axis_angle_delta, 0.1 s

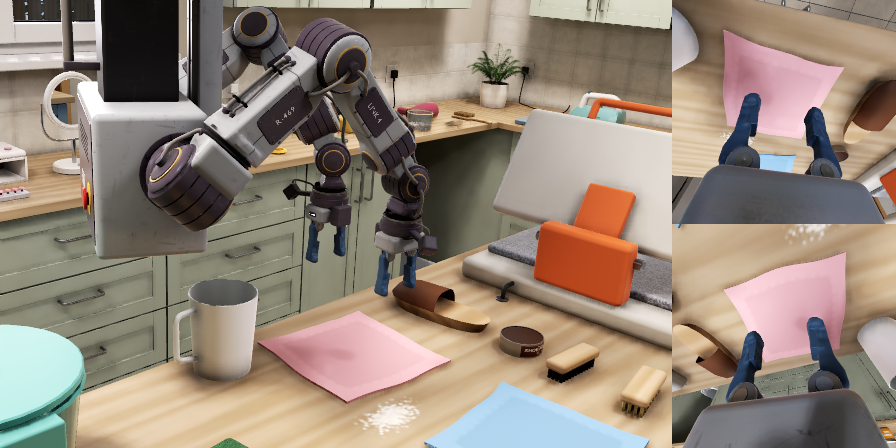R 400 -126 169, -1 0 -100, -94 -34 1, 50. L 339 45 169, 0 0 -100, 94 34 -1, 50. Base. Camera -159 -1231 671, 36 88 -31, 93 -36 6

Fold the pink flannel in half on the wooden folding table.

right position: -0.1 -0.1 -6.5; rotation: 0.16 -0.99 -0.07 0.3
left position: 0.0 0.0 -6.4; rotation: -0.60 -0.80 -0.03 0.3
base: 0.0 0.0 0.0
